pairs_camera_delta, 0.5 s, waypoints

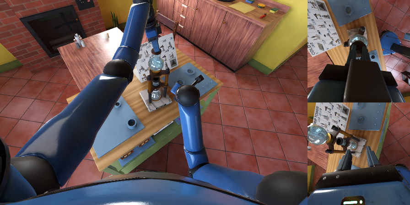R 131 -57 685, 6 -15 99, 81 58 4, 45. L 15 -294 715, 27 48 83, 9 85 -52, 18. Base. Head 3 57. Camera 917, 0 -54 -84

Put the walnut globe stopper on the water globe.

R: position x=+0 y=+0 z=+0 | L: position x=+0 y=+2 z=+2 rotation rx=-1.3 ry=-0.5 rz=+0.3 grip=-18 | base forward=+0 left=+0 turn_left=+0.0 | head pan=-0.1 tilt=+0.0
